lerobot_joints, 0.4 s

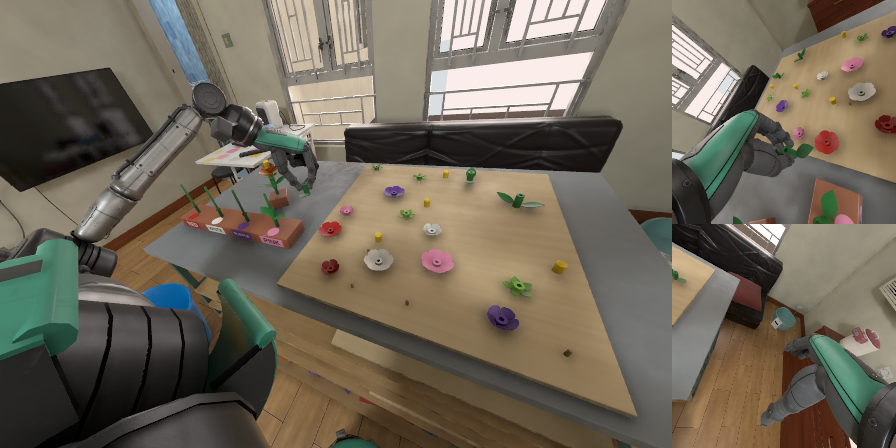R joints 122 73 -66 108 87 -98 34, 482 -323 1134, 0 0 -100, 100 0 0, 96, tips 15 -12 123, 21 106 124, 4 106 125, -13 107 122, -28 104 102. L joints 133 110 -96 110 107 -78 -26, 410 461 982, 6 -4 -100, -87 48 -7, 6, tips 15 -37 125, 24 -58 126, 6 -58 126, -10 -41 61, -21 -40 55. Torso joints 164. Base. Head 45 30. Camera 165 64 1216, 49 61 -62, 69 -71 -16
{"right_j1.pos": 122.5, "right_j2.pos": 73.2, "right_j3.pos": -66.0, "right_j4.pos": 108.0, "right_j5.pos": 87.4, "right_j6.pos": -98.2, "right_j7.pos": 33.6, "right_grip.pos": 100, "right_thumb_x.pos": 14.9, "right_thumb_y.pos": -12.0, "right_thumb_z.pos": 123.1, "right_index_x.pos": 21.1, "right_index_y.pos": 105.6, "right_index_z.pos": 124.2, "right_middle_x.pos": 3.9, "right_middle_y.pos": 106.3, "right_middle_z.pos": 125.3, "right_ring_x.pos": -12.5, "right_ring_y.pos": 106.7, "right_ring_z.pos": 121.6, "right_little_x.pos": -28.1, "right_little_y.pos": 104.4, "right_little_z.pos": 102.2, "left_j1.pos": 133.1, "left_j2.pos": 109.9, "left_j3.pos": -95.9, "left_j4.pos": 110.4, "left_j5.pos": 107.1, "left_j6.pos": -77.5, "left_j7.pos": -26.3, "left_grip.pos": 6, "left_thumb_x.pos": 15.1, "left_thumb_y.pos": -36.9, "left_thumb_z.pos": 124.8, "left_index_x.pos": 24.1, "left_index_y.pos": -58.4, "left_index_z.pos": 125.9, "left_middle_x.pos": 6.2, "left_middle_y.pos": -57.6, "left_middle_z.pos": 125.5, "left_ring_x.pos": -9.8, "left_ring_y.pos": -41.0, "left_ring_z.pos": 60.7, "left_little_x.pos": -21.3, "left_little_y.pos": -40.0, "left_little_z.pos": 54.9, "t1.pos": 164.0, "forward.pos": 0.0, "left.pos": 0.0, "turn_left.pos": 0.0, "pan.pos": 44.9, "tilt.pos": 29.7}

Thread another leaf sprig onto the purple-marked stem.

{"right_j1.pos": 122.5, "right_j2.pos": 73.2, "right_j3.pos": -66.0, "right_j4.pos": 108.1, "right_j5.pos": 87.3, "right_j6.pos": -98.2, "right_j7.pos": 33.6, "right_grip.pos": 100, "right_thumb_x.pos": 14.9, "right_thumb_y.pos": -12.0, "right_thumb_z.pos": 123.1, "right_index_x.pos": 21.1, "right_index_y.pos": 105.6, "right_index_z.pos": 124.2, "right_middle_x.pos": 3.9, "right_middle_y.pos": 106.3, "right_middle_z.pos": 125.3, "right_ring_x.pos": -12.6, "right_ring_y.pos": 106.7, "right_ring_z.pos": 121.6, "right_little_x.pos": -28.1, "right_little_y.pos": 104.3, "right_little_z.pos": 102.2, "left_j1.pos": 135.3, "left_j2.pos": 117.1, "left_j3.pos": -86.4, "left_j4.pos": 108.6, "left_j5.pos": 101.4, "left_j6.pos": -86.3, "left_j7.pos": -18.5, "left_grip.pos": 0, "left_thumb_x.pos": 15.4, "left_thumb_y.pos": -42.7, "left_thumb_z.pos": 123.1, "left_index_x.pos": 23.5, "left_index_y.pos": -55.5, "left_index_z.pos": 125.1, "left_middle_x.pos": 6.1, "left_middle_y.pos": -55.0, "left_middle_z.pos": 124.4, "left_ring_x.pos": -9.9, "left_ring_y.pos": -41.2, "left_ring_z.pos": 60.5, "left_little_x.pos": -20.9, "left_little_y.pos": -40.0, "left_little_z.pos": 54.8, "t1.pos": 163.9, "forward.pos": 0.0, "left.pos": 0.0, "turn_left.pos": 0.0, "pan.pos": 44.9, "tilt.pos": 29.7}
